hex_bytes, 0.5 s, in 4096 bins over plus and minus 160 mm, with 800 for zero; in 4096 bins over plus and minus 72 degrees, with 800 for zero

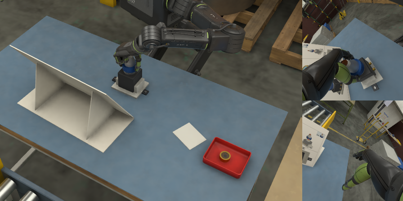R -491 878 1355, 0 100 0, -70 0 -71, 96, tips 15 -12 123, 21 106 124, 4 106 125, -13 107 122, -28 104 102. L -61 1089 1193, 0 100 0, 85 0 -53, 50, tips 15 -13 124, 23 -80 126, 6 -77 125, -10 -43 56, -22 -41 51. Base. Camera 2069, 2 73 68, 100 -2 0

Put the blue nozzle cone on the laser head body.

7F98018018008008000008008008008008008008008008008008008008008008008187CE8027F6800E4CA1F7F27F08007F98127F68068107F3800800800800800800800800800
